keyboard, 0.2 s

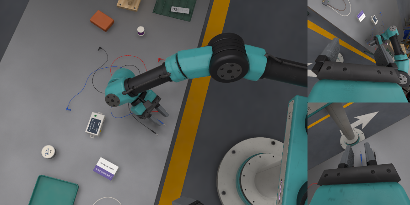R 10 1149 316, 70 47 -54, -61 1 -79, 31. L 62 874 -25, -60 74 31, -13 -47 87, 94. Camera 1210, -1 95 31, 100 1 0

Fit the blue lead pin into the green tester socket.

R> a2 f7 w1 x2
